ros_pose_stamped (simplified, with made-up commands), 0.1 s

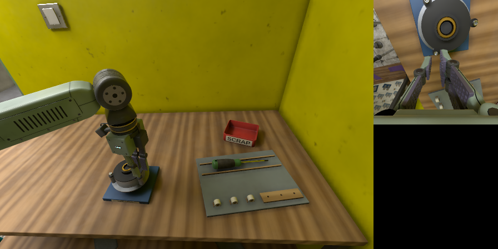R 629 101 118, 1 0 -100, 100 5 1, 16. Base. Camera 359 -165 511, 75 30 -58, 33 -94 -6
pose: {position: {x: 0.6288, y: 0.1013, z: 0.1182}, orientation: {x: 0.688, y: 0.726, z: 0.004, w: 0.002}}
gripper: {position: 0.0156}
base: {forward: 0.0000, left: 0.0000, turn_left: 0.000}

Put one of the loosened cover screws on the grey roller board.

pose: {position: {x: 0.6289, y: 0.1013, z: 0.1152}, orientation: {x: 0.688, y: 0.726, z: 0.000, w: 0.000}}
base: {forward: 0.0000, left: -0.0001, turn_left: 0.000}
